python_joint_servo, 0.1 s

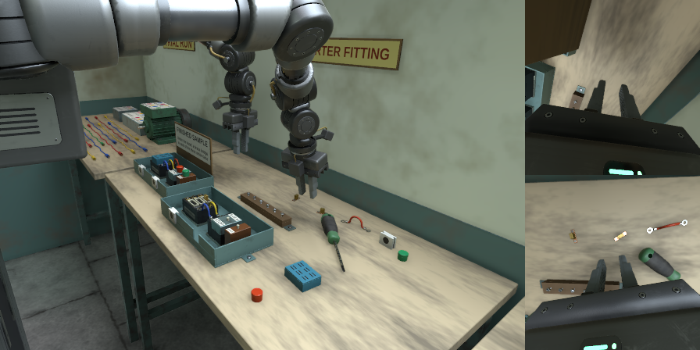R joints 96 -2 -133 72 -41 4 -31, 638 -39 894, 26 10 -96, 36 -93 0, 24. L joints 100 25 -125 87 -61 11 -97, 576 252 938, 0 1 -100, 93 36 1, 26. Torso joints 797. Camera 125 -730 1272, 44 82 -36, 88 -47 2
right.servo_j([1.673, -0.033, -2.317, 1.253, -0.719, 0.078, -0.547])
right.gripper.move(0.024)
left.servo_j([1.752, 0.433, -2.175, 1.515, -1.058, 0.185, -1.695])
left.gripper.move(0.026)
torso.move(0.797)

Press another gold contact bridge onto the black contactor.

right.servo_j([1.579, 0.002, -2.292, 1.058, -0.625, 0.159, -0.975])
left.servo_j([1.748, 0.435, -2.176, 1.515, -1.054, 0.182, -1.697])
torso.move(0.799)
